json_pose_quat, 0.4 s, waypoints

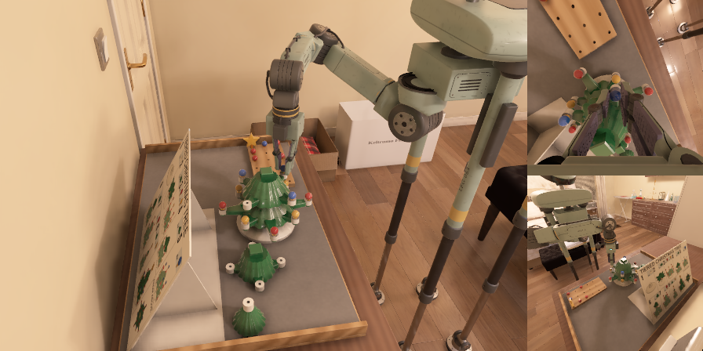R 604 54 161, 0 0 -100, -86 51 0, 17. Base. Camera 798 901 756, -13 -80 -59, -99 16 0
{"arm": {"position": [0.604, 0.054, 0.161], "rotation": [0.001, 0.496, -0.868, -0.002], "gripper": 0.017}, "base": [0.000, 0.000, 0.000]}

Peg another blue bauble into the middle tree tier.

{"arm": {"position": [0.605, 0.053, 0.158], "rotation": [0.001, 0.496, -0.868, 0.002], "gripper": 0.032}}
